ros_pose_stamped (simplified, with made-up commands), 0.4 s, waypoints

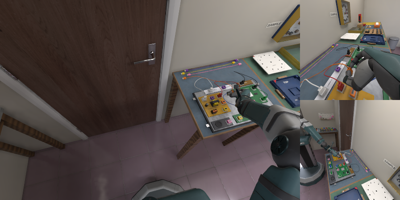R 503 591 80, -10 70 -71, 99 10 -5, 3, tips 18 34 107, 18 59 109, 6 46 62. Base. Head 77 58. Camera -46 240 742, 12 51 -85, 98 -22 0
pose: {position: {x: 0.5027, y: 0.5909, z: 0.0803}, orientation: {x: -0.627, y: -0.679, z: -0.239, w: 0.298}}
gripper: {position: 0.0029}
thumb: {thumb_x: 0.0181, thumb_y: 0.0343, thumb_z: 0.1067}
index: {index_x: 0.0183, index_y: 0.0587, index_z: 0.1085}
middle: {middle_x: 0.0064, middle_y: 0.0456, middle_z: 0.0623}
base: {forward: 0.0000, left: 0.0000, turn_left: 0.000}
head: {pan: 1.350, tilt: 1.019}

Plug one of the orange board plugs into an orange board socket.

pose: {position: {x: 0.5032, y: 0.5914, z: 0.0795}, orientation: {x: -0.627, y: -0.679, z: -0.239, w: 0.298}}
gripper: {position: 0.0000}
thumb: {thumb_x: 0.0193, thumb_y: 0.0466, thumb_z: 0.0998}
index: {index_x: 0.0204, index_y: 0.0459, index_z: 0.1015}
middle: {middle_x: 0.0064, middle_y: 0.0457, middle_z: 0.0623}
base: {forward: -0.0523, left: 0.0011, turn_left: -0.043}
head: {pan: 1.348, tilt: 1.019}
